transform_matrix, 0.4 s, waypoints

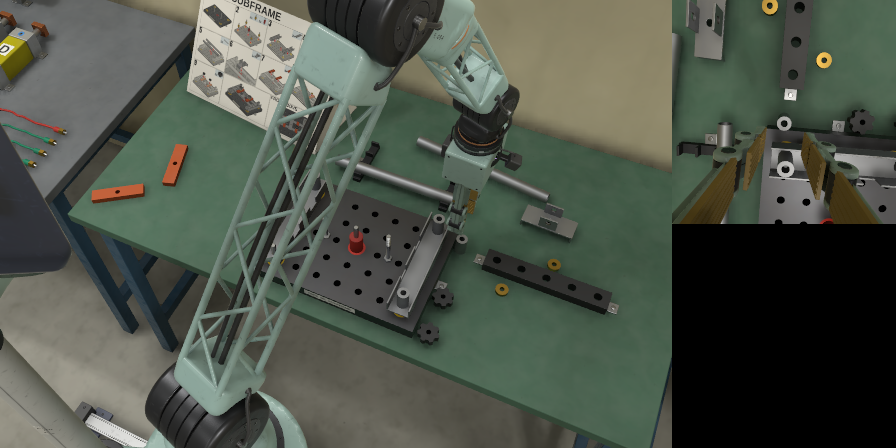R 571 -390 134, 1 2 -100, -93 37 0, 49. Base. Camera -335 -282 1368, 57 10 -82, 12 -99 -4
matrix: -0.370 -0.929 0.006 0.571 -0.929 0.370 0.016 -0.390 -0.017 0.000 -1.000 0.134; gripper: 0.049
base: 0.000 0.000 0.000

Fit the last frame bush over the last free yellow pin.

matrix: -0.322 -0.947 0.002 0.568 -0.947 0.322 0.000 -0.402 -0.001 -0.002 -1.000 0.122
